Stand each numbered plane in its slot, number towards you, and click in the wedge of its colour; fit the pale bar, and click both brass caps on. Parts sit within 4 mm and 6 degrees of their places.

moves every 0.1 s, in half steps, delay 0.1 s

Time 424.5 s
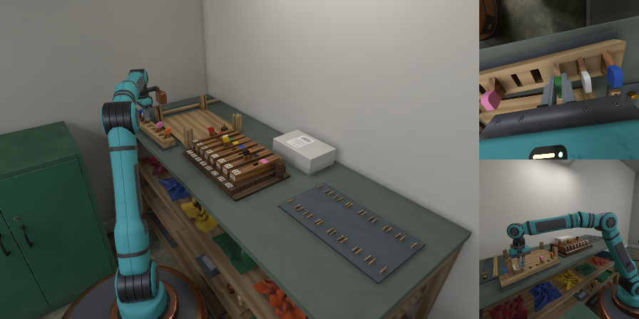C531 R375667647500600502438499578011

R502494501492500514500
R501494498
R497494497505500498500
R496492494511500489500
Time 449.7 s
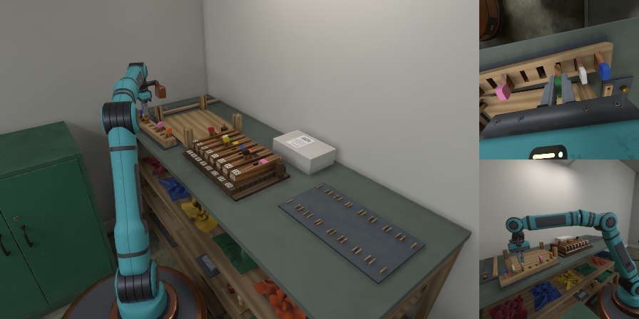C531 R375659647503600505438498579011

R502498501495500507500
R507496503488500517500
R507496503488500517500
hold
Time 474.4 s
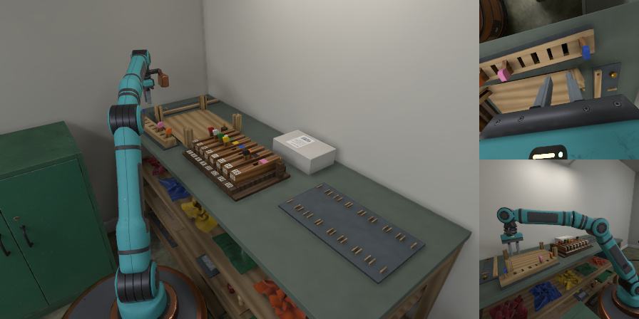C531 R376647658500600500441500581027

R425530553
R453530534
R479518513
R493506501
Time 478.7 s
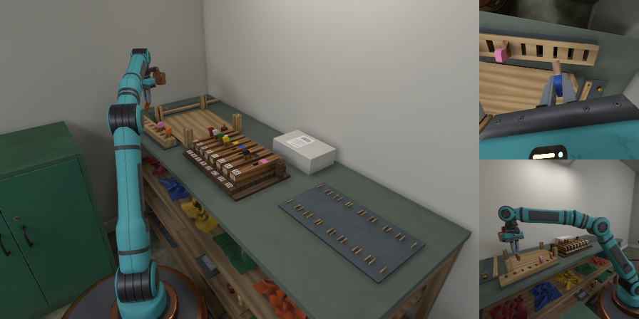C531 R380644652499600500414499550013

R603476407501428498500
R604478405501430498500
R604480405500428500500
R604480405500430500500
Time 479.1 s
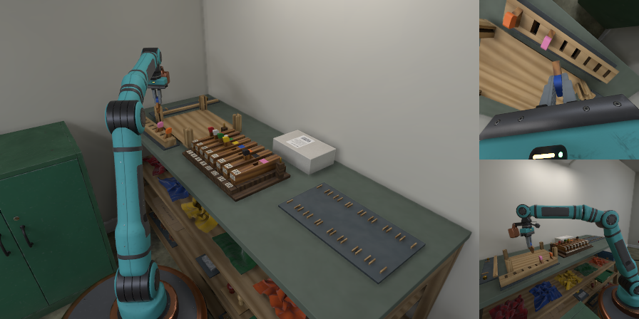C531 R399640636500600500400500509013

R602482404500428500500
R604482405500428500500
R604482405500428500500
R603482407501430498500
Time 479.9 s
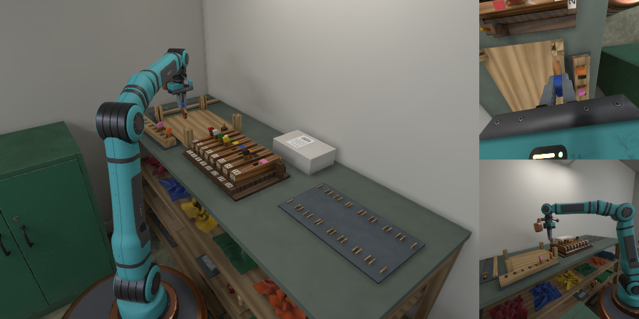C531 R433635606499600501426500433013

R603484407499430497500
R604484405501430498500
R604482405501430498500
R604482405498428499500
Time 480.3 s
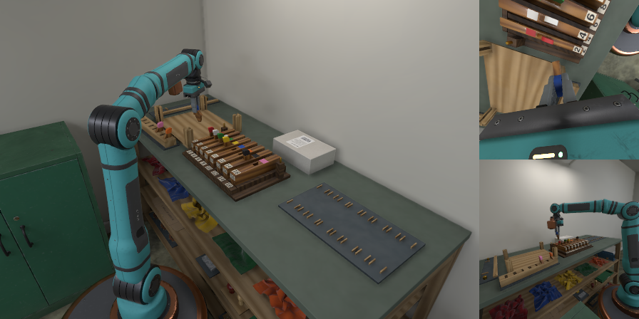C531 R454632587500600501466500406013

R603482407498428499500
R603486407498428499500
R604490405501430498500
R604500405501430498500
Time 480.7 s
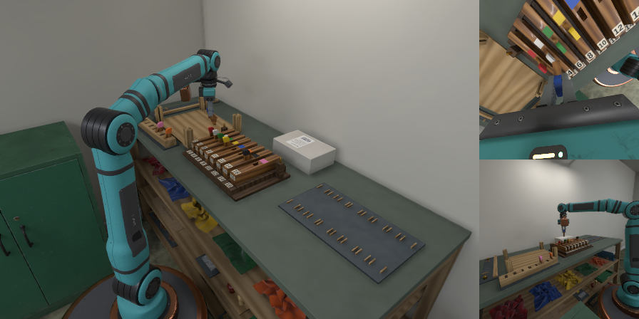C531 R472630571499600500510500400013

R602516409499432497500
R588544420499438497500
R573568436499450497500
R547572457498468499500
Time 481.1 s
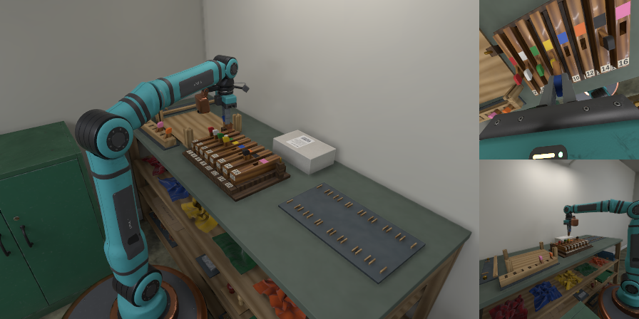C531 R489635556500600501548501412013

R525560478498484499500
R508534492
hold
R498502499
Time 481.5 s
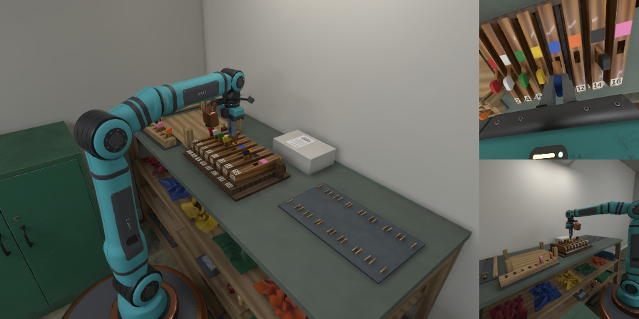C531 R494645552500600500557500418013

hold
hold
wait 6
R498514495
R496532494
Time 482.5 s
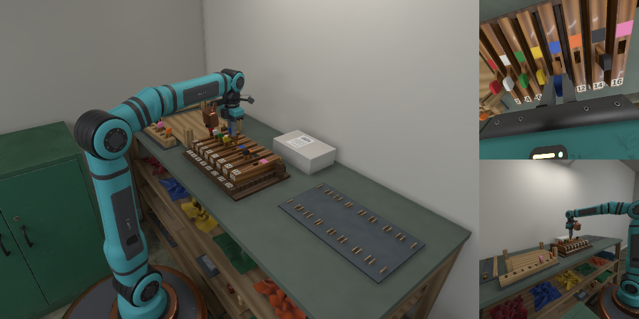C531 R494645552500600500557500418013

R496548494500498500500
R497550497
R498546499
R499540497
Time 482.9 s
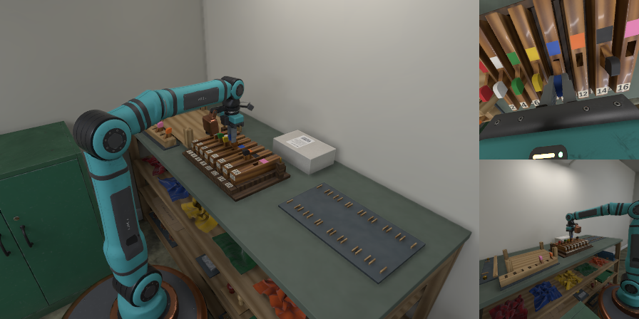C531 R494653552500600500558500418013

R499530497
R499522497
hold
hold
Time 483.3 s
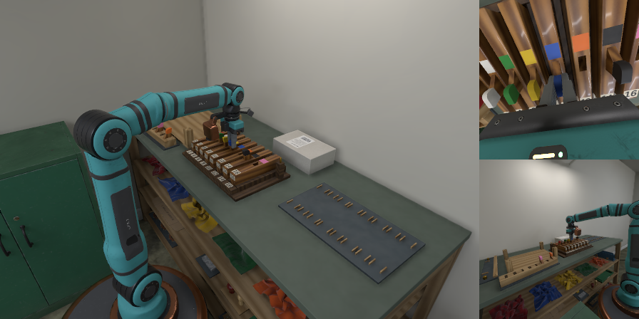C531 R494659552500600500558500418013

hold
R499500497500500500510
R499500497500500500507
hold
hold
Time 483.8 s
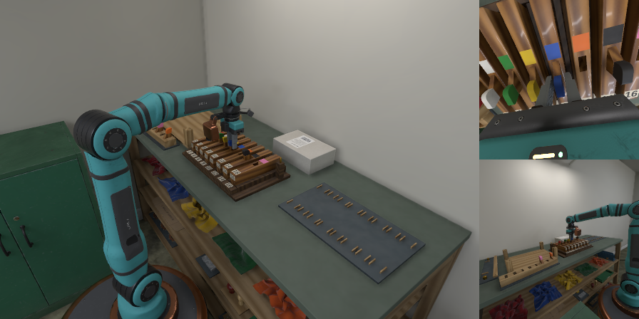C531 R494659552500600500558500418022

R500486500
R502470501
R507454505
R514446508
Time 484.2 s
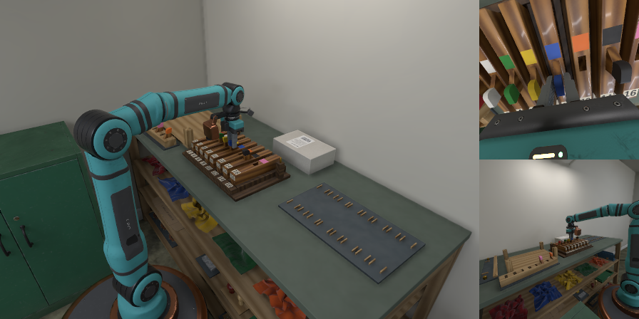C531 R494657552500600500558500418020

R514454508
R508472506
R502488501
hold
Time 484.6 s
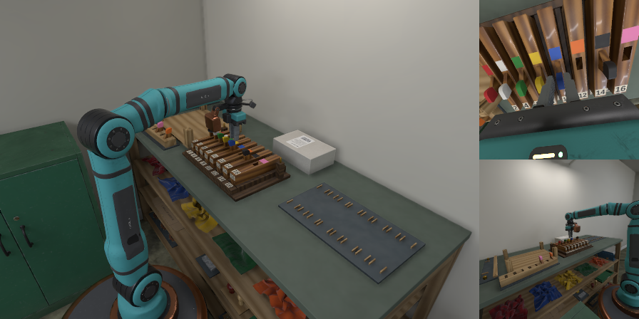C531 R496650553500600500558500418020

R499498497502500501481
hold
hold
hold
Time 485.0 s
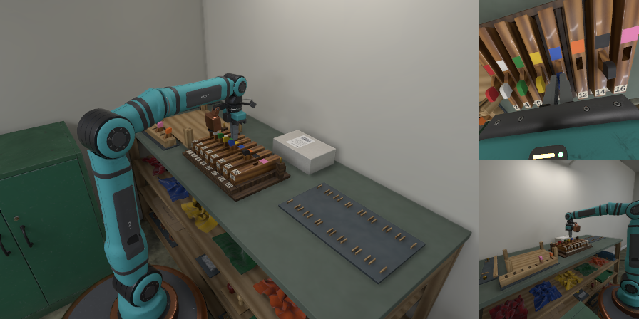C531 R496650554500600500558500418005

R498502499
R498512499
R498520499
R499524497
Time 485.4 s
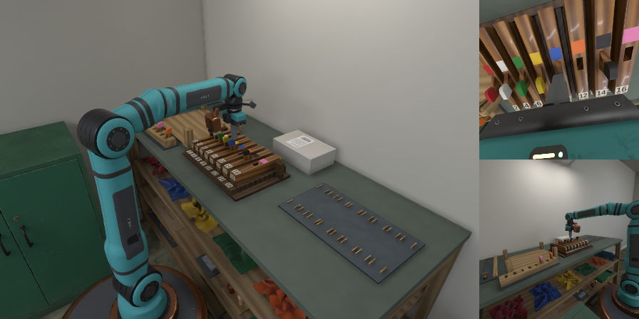C531 R496651554499600500558501418000

R501526498
R503530499
R501530498
hold
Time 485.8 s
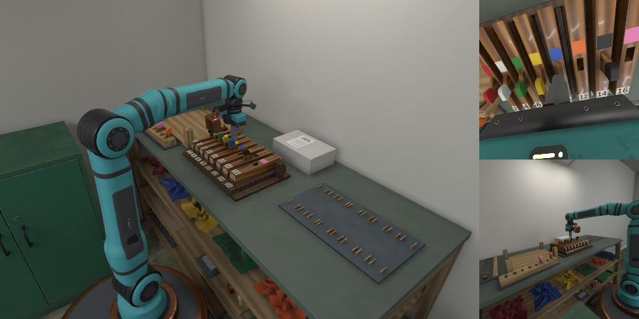C531 R496651554499600501558501418000

hold
R499516497
R499498497
R498470499
R494440499499500497528
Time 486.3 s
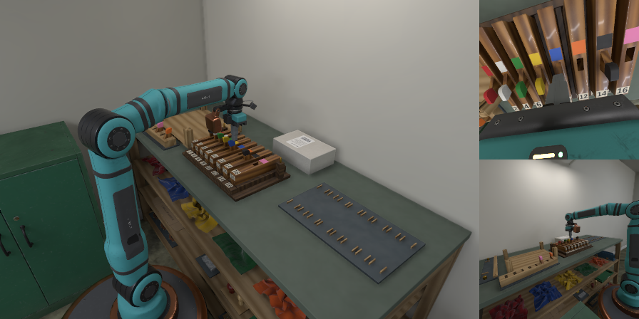C531 R496651554499600500558501418000

R469428511
R443438526
R415464542
R397480552502498501500
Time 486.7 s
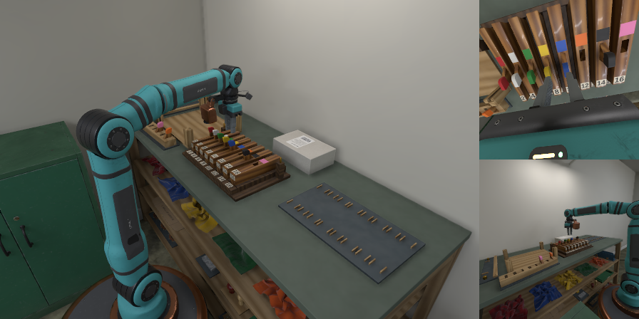C531 R490641557500600500558500418028

R388496554
R385502555
R384508557500498500500
R384510557
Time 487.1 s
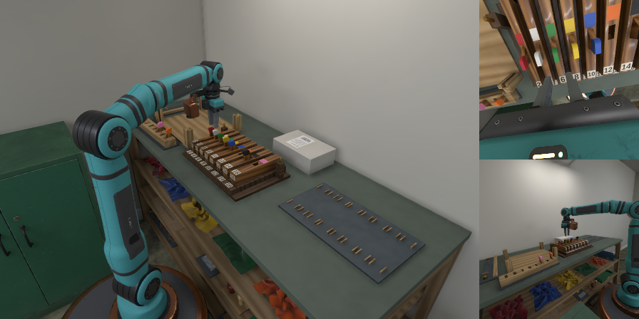C531 R471640566500600500558500419028

R384512557502496501500
R384514557
R385514555
R384516557501498503500
